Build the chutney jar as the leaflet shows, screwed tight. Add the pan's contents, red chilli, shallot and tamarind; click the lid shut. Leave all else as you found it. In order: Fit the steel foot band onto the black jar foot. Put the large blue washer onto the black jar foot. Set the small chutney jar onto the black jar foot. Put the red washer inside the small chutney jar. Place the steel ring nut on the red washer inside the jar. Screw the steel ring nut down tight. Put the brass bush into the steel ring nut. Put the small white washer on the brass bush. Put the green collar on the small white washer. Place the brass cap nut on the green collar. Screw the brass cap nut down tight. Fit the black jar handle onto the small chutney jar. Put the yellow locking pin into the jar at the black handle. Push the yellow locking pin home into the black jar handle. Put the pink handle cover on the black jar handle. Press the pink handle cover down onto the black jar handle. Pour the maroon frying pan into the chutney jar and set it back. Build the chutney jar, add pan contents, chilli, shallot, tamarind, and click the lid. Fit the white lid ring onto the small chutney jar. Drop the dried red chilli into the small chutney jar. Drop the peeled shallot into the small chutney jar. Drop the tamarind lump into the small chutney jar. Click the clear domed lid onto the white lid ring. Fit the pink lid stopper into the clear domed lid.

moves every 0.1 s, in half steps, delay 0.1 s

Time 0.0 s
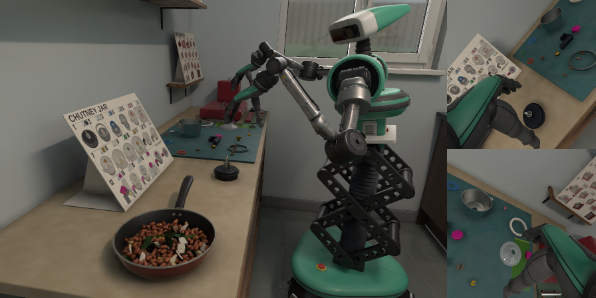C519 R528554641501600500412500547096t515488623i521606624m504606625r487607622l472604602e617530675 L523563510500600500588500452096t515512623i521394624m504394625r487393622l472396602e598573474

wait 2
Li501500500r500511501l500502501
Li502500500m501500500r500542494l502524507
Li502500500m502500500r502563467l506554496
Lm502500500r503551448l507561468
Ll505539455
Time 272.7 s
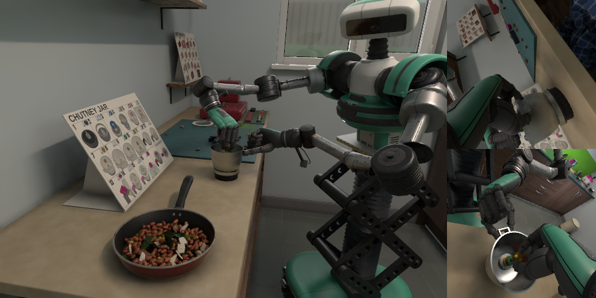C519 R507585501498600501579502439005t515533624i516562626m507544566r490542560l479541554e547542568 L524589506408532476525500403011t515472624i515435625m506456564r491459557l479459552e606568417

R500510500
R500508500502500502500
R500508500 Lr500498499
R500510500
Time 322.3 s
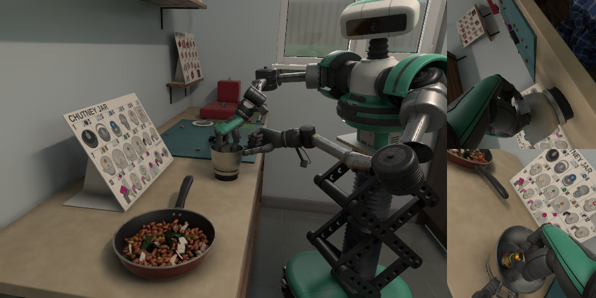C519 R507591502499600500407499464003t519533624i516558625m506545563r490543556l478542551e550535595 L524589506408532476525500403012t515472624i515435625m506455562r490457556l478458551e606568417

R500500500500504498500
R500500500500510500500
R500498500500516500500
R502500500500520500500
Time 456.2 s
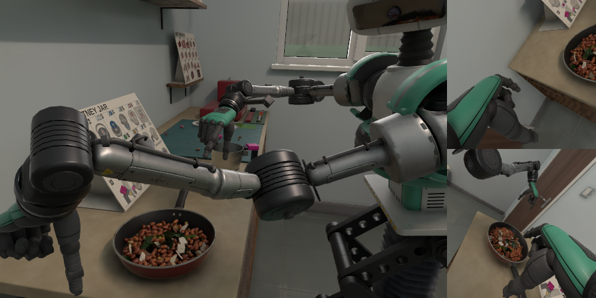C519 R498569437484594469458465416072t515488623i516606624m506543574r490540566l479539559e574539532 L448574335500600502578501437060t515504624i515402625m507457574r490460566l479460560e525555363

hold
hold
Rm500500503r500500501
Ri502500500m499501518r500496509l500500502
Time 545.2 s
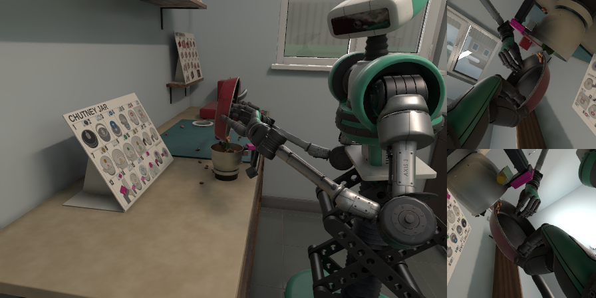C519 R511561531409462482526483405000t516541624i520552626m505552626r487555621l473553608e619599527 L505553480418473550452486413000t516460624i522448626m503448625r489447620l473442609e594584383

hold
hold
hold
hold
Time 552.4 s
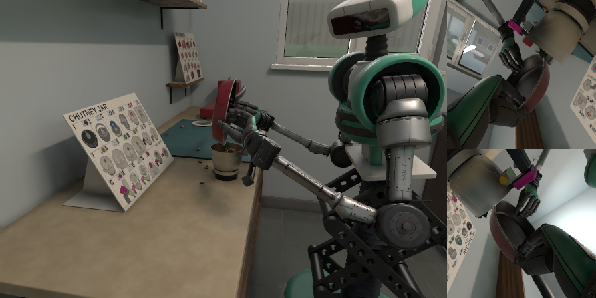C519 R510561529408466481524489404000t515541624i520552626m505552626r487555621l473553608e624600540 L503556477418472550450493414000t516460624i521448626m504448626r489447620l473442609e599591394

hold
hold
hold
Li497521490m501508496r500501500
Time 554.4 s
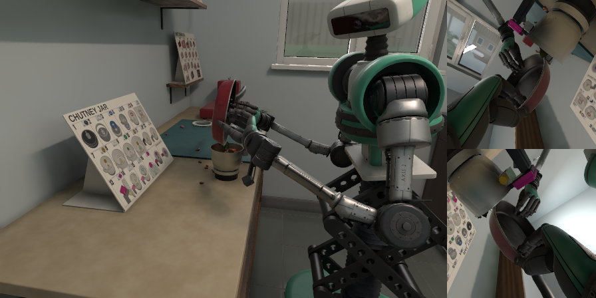C519 R510561529408466481524489404000t515541624i520552626m505552626r487555621l473553608e624600540 L503556477418472550450494414000t517460624i523448626m504448625r488447620l473442609e599591394

hold
hold
hold
hold
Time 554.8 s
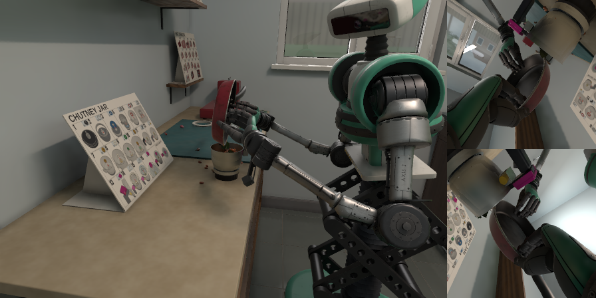C519 R510561529408466481524489404000t515541624i520552626m505552626r487555621l473553608e624600540 L503556477418472550450494414000t517460624i523448626m504448625r488447620l473442609e599591394

hold
R494488498500498494500e498498526 L494492504501500492500
R486480499501498484500e497494558 L484488505503500484500
R480478502500500474500e492490579 L475488508500500474500
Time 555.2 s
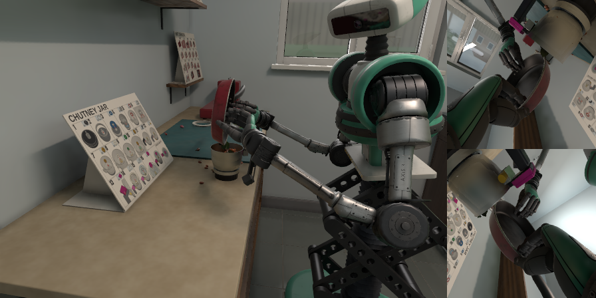C519 R508560529407469480525488404000t515541624i520552626m505552626r487555621l473553608e623600542 L501556477417475549450496413000t517460624i523448626m504448625r488447620l473442609e598591393

R476484502499500466500e482488578 L471492508499500466500
R472486502499500462500e469484569 L470496506501500462500
R472486502499498460500e463480559 L470498506501500460500
R472492502497498460500 L470498506499498460500
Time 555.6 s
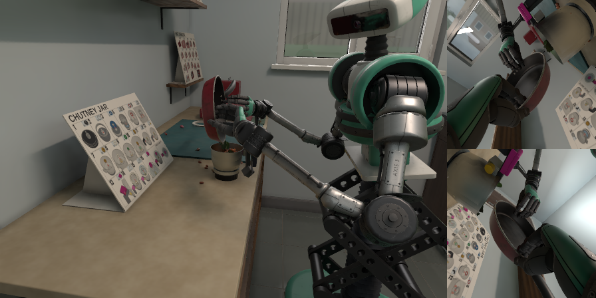C519 R502558530402493480521483404000t515541624i521552626m505552626r487555621l473553608e619598557 L495556479413496549451509414000t517460624i523448626m504448625r488447620l473442609e588585387

R472498502495500462500 L470500506495498460500
R472498502495500462500 L470498506495500462500
R474494502493500462500 L472494506495500462500
R474494504493500460500 L474494506495500460500
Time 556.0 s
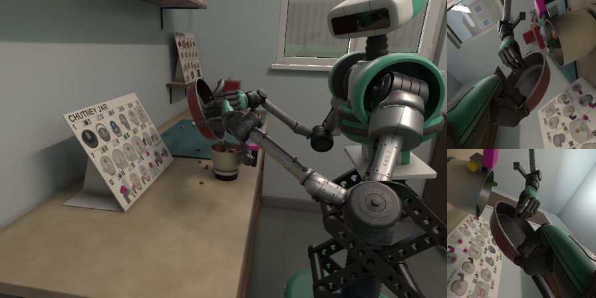C519 R496558531404520479515475404000t515541624i521553626m505552626r487555621l473553608e610593567 L488557480415522549455519413000t517460624i523448626m504448626r488447620l473442609e576576383

R476498502493500460500 L474496506495498460500
R476498502493500462500 L474498506495498462500
R478500504495500462500 L476500506495500462500
R478502504495498462500 L478502506495500462500
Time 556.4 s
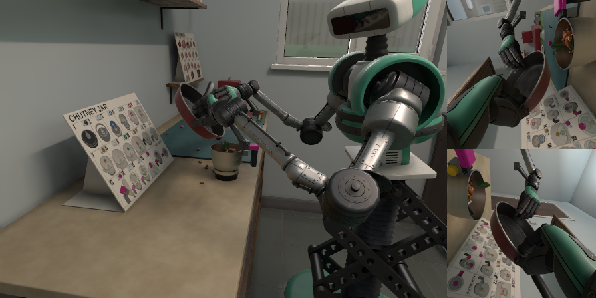C519 R491559532413544478507467406000t515541624i521553626m505552626r487555621l473553608e600587573 L482557481425546547462527412000t517460624i523448626m504448626r488447620l473442609e565571385

R478506504493500462500 L480504506495498460500
R480506502493500462500 L482506503493498460500
R482508501493500462500 L484508503493498462500
R484510501493500462500 L484510503495498462500
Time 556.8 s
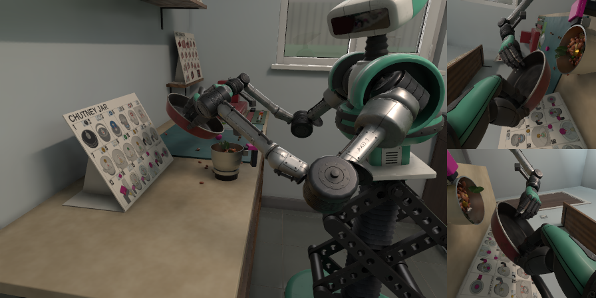C519 R486561533429566474499462407000t515541624i521553626m505552626r487555621l473553608e590580576 L478560482441568544470533410000t517460624i523448626m504448626r488447620l473442609e556566390

R484512503493500462500 L484512503495498462500
R486514503495500462500 L484512503493498462500m501509495
R488516503495500462500 L486514503493498462500
R490516503493500462500t504539477r501497499 L488516503495496462500
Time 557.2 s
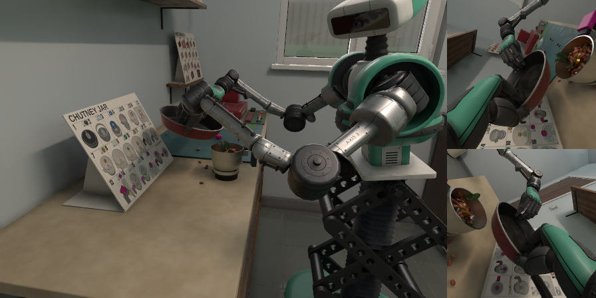C519 R484565533450582471489460409000t515541624i521553626m505552626r487554621l473553608e581573576 L475564482462583540480535409000t517460624i523448626m504448626r488447620l473442609e549562396

R492518501493502464500 L492518501493498462500m500510494
R496516500495502468500 L496516500493498468500
R498512500496500476500 L498512500496498476500
R500504500497500486500 L500506500497498486500m501509495
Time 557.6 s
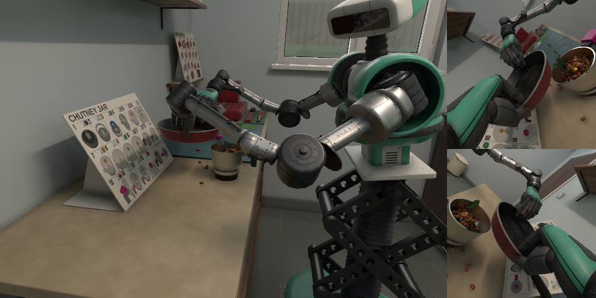C519 R483569534472590467478460411000t515541624i521553626m505552626r487555621l473553608e575568574 L474568483484592537490535407000t517460624i523448626m504448626r488447620l473442609e544559403

hold
hold
hold
R502498500
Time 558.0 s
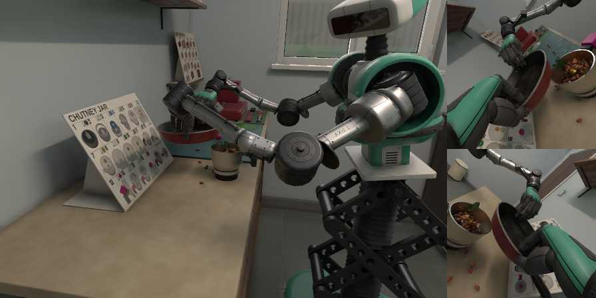C519 R483570533476591466477460411000t515541624i521553626m505552626r487555621l473553608e573567573 L475569483488593536492535407000t517460624i523448626m504448626r488446620l473442609e543558404

hold
hold
R509496485502502500500 L505494484500502500500e503494486
R515494467502506500500 L507492465500504500500
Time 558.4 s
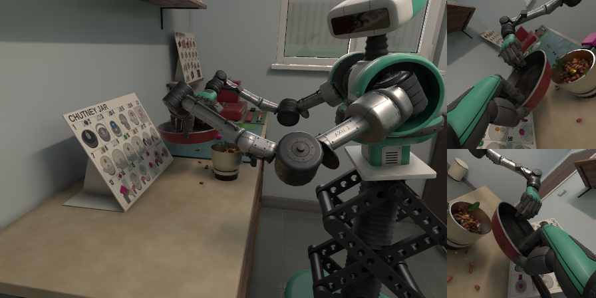C519 R483570533476591466477460411000t515541624i521553626m505552626r487555621l473553608e574567573 L475569483488593536491535407000t517460624i523448626m504448626r488446620l473442609e543558404

R522490446502508500500 L510490445500504500500
R524488430502508500500 L510488431500506500500
R528486419500508500500 L512484421500508500500
R529486417500508500500 L511486419500508498500
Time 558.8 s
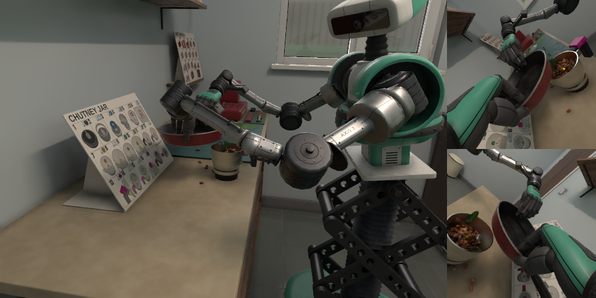C519 R487569521474591468472462412000t515542624i521554626m505553626r487555621l473553608e576570572 L477567470490593536487535407000t517459624i523447626m504447626r488446621l473442609e545557398

R529486417500510500500 L511486419500508498500
R529486417500510500500i499478490m500489493 L511486419500508498500
R530486421500508500500 L512486423500508498500m500511494r501505498
R526488428500508500500 L512486429498508500500
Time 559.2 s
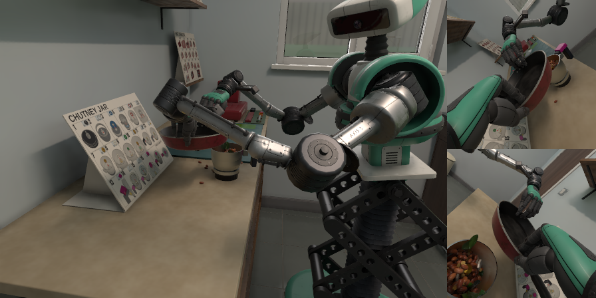C519 R493566503473591470466461414000t516542624i520554626m506553626r487555621l473553608e577574568 L479564454493592537482536408000t517459624i523447626m504447626r488446621l473442609e548555391

R520490444500506500500 L510490445498506500500m501510495
R515492463500504500500 L505492461500504498500m502507496r500504498e505486486
R509496483 L503496482500502498500
R504498496500502500500 Lt503465480m502509495
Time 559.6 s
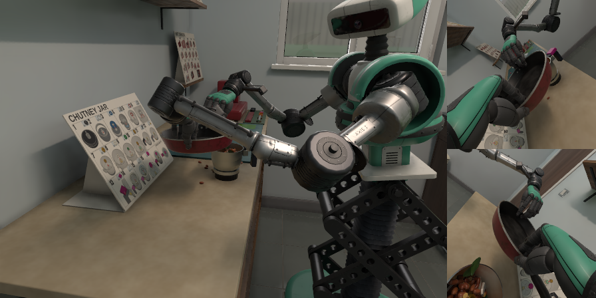C519 R497564492472591470463461416000t516542624i520554626m506553626r487555621l473553608e576576564 L481563443495593538478536409000t517459624i523447626m503447626r489446621l473442609e550553387

hold
R500496502
Lm501511494
hold
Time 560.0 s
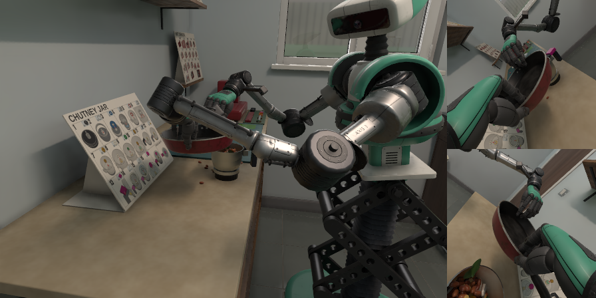C519 R497564492472591470462461416000t516542624i520554626m506553625r487555621l473553608e576576564 L481563443495593537478535409000t517459624i523447626m504447626r488446621l473442609e550552387

hold
Lm500512493 B500502500
B500509500
B500518500
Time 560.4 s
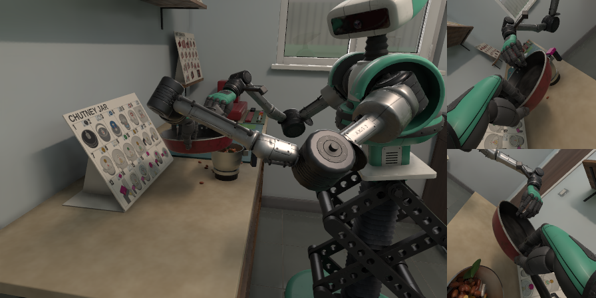C519 R497564492472591470463461416000t516542624i520554626m506553625r487555621l473553608e576576563 L481563443495593537478535409000t517459624i523447626m505447625r488446621l473442609e550552387

B500528500
B500537501
B499545501
B499551500
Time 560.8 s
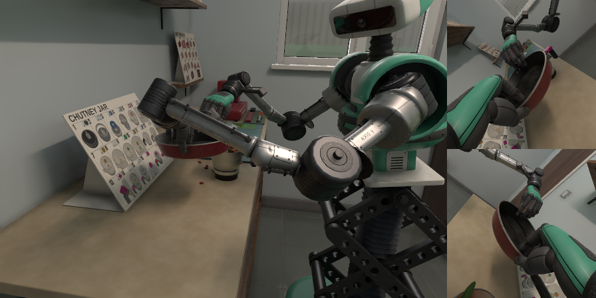C519 R495564479472591470463461416000t516542624i520554626m506553625r487555621l473553608e574576552 L478563430495593537478535409000t517459624i523447626m505447625r488446621l473442609e548552376

L502496496 B500555500
B500558500
B499560501
B499560501
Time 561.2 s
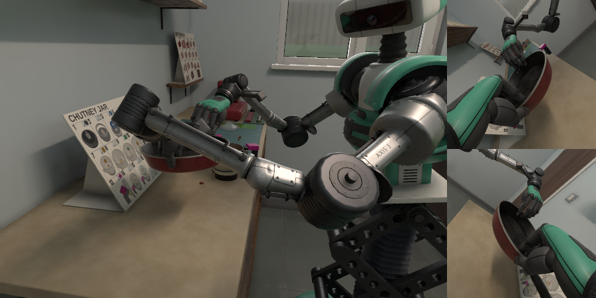C519 R491564455472591470463461416000t516542624i520554626m506553626r487555621l473553608e570576530 L474563406495593537478535409000t517459624i523447626m505447625r488446621l473442609e544552353

B500557501
B500552500
B499546500
B499540500
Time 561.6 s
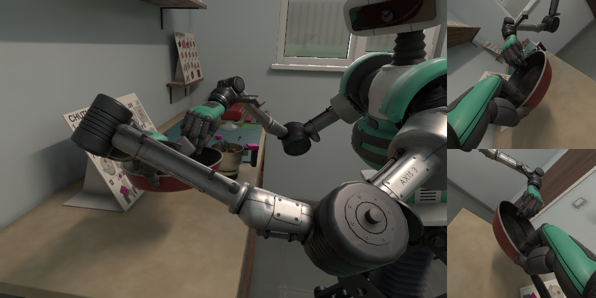C519 R487564431472591471463461416000t516542624i520554626m506553626r487555621l473553608e566576506 L471563382495593537478536409000t517459624i523447626m505447625r488446621l473442609e541552329

B500532500
B500522500
B500512501
hold
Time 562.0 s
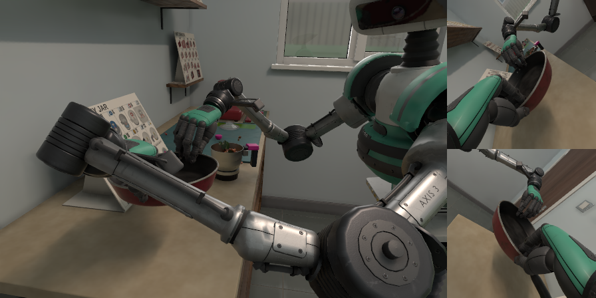C519 R485564419472591471463462416000t516542624i520554626m506553626r487555621l473553608e564576492 L469563370495593538478536409000t517459624i523447626m505447625r488446621l473442609e539552315

hold
Lt503466481i496520491m500511494r501505497
Rt504537478i499477489m499488493r500497499
hold
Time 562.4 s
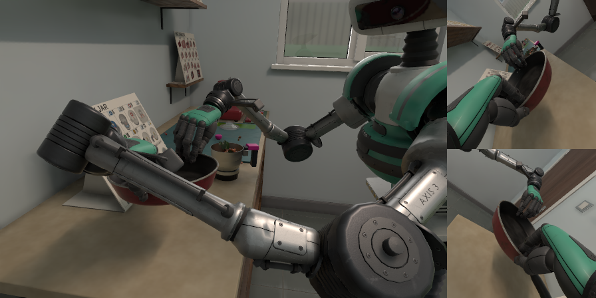C519 R485564419472591470463461416000t516542624i520554626m506553626r487555621l473553608e563576491 L469562370495593537478535409000t516459624i522447626m503447625r489446620l473442609e538552314

Li498523490m501509496r500503498
Ri497479490m498487493
hold
hold
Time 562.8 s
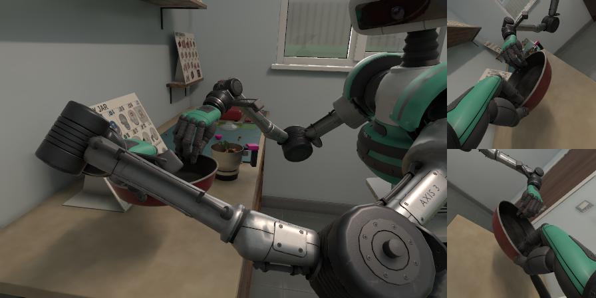C519 R485564419472591470463461416000t516542624i523554626m505553625r487555621l473553608e563576491 L469563370495593537478535409000t516459624i521447626m502447626r489446620l473442609e538552314

Ri496480491m500490495
hold
L502498500
Ri497478490
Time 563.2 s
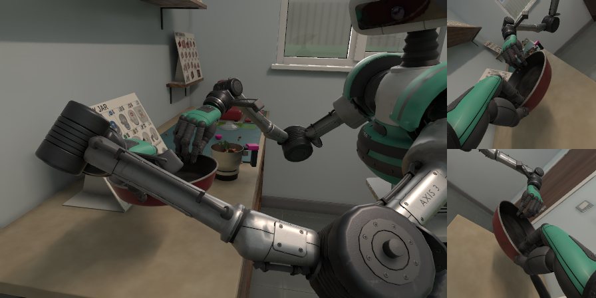C519 R485564419472591470463461416000t516542624i521554626m504553626r487555622l473553608e564576491 L469563370495593537478535409000t516459624i521447626m502447626r489446620l473442609e538552314

hold
hold
hold
R502512500 L500512500
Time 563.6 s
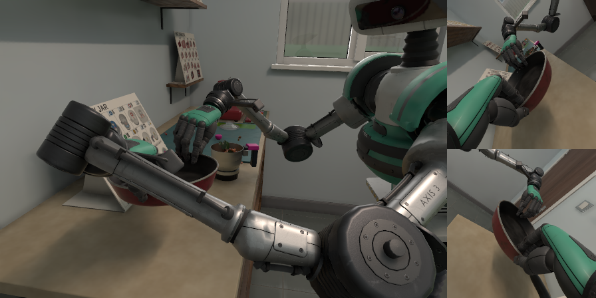C519 R485564419472591470463461416000t517542624i524554627m504553626r487555621l473553608e564576491 L469563370495593537478535409000t516459624i521447626m502447626r489446620l473442609e539552314

R502530500 L500532500500500502500
R500550500500500502500 L500552500
R500564500 L500564500500500502500
R500572500500500502500 L500572500500500504500
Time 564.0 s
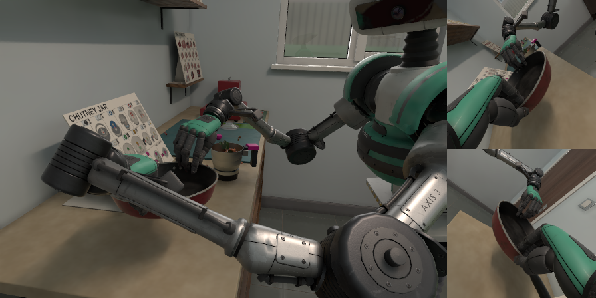C519 R485572419471591470463461416000t517542624i524554627m504552625r487555621l473553608e566579491 L469571370494593537478535409000t516459624i521447626m502447626r489446620l473442609e540555314

R500576502502500504500 L502576500i498522490m502509495r500502499
R500576502 L502578500
R500574500 L500576500500500504500
R500568500500500502500 L500570500
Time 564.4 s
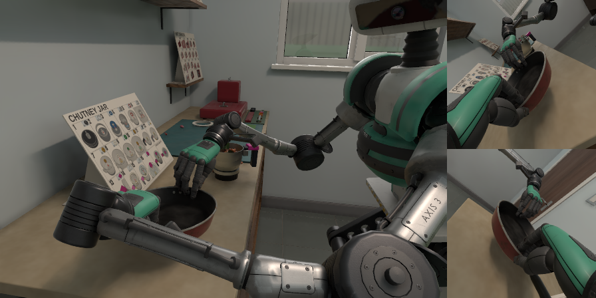C519 R484589419470591471464461415000t517542624i524554626m504552625r487555621l473553608e573584491 L469588370493592538477535409000t516459624i521447626m503447626r489446620l473442609e542560315

R502560500 L500562500i497521490m501510494
R502548502500502502500 L502548500
R502534500 L502534500e502504502
R502516500 L502518500i496520491m502509496
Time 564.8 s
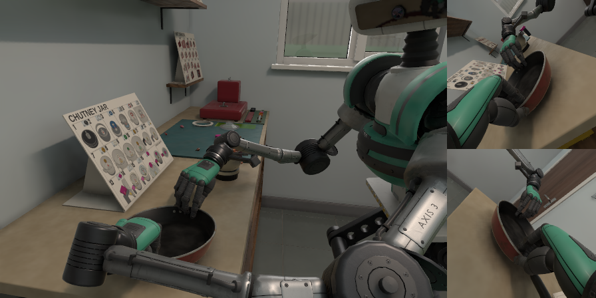C519 R484602419469590471464461416000t517542624i524554626m504552626r487555622l473553608e578587491 L468600370492592538477536410000t517459624i523447626m503447625r489446619l473442609e544565317

R502502500
Rt502537478i495478489r501496498
Lm501511494
hold
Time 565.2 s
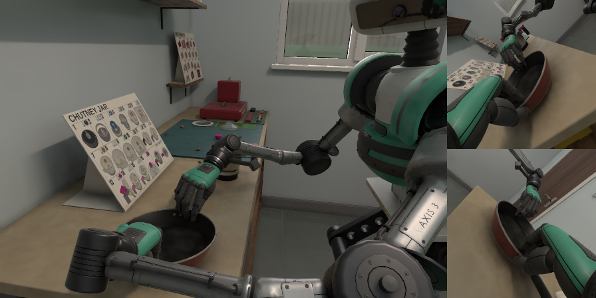C519 R485603419468590471464461416000t516541624i523553626m504552626r487555621l473553608e579588490 L468602370492592538477535409000t517459624i523447626m504447626r489446619l473442609e544565317

hold
R500498500
R500502500 L500502500m502510495r500501500
R500504502 L500504500
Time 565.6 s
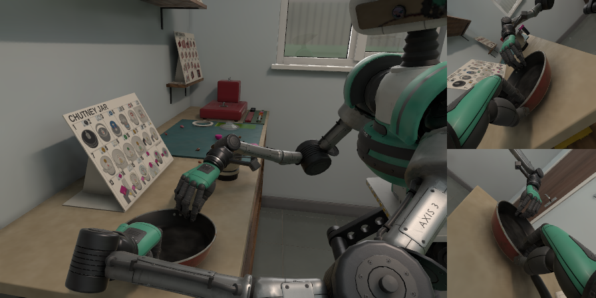C519 R484603419468590471464461416000t516542624i523553626m504552625r488555621l473553608e579588490 L469602370492592538477535409000t517459624i523447626m503447626r489446619l473442609e544565317

R500506502 L500506500
R500506502 L500506500m501512493r500502499
R500496500 L500496500
hold
